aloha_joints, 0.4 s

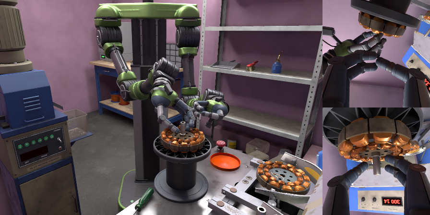R joints -29 44 77 -39 -71 -79, 795 116 203, 65 44 -61, -56 83 0, 33, tips 0 -25 146, 12 25 147, -12 25 147. L joints 8 11 108 19 -30 -95, 719 185 217, 75 -65 12, 66 73 -18, 0, tips 0 8 130, 12 -7 131, -12 -4 129. Torso joints 596. Camera 1413 36 480, -94 3 -33, 3 100 0
[0.135, 0.184, 1.878, 0.335, -0.532, -1.652, 0.00, 0.000, 0.008, 0.130, 0.012, -0.007, 0.131, -0.012, -0.004, 0.129, -0.511, 0.776, 1.336, -0.674, -1.242, -1.383, 0.26, 0.000, -0.025, 0.146, 0.012, 0.025, 0.147, -0.012, 0.025, 0.147, 0.596]

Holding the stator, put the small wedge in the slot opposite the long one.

[0.095, 0.203, 1.778, 0.331, -0.403, -1.639, 0.00, 0.000, 0.005, 0.128, 0.012, -0.003, 0.130, -0.012, -0.004, 0.129, -0.512, 0.776, 1.337, -0.674, -1.242, -1.383, 0.27, 0.000, -0.026, 0.146, 0.012, 0.025, 0.147, -0.012, 0.025, 0.147, 0.596]
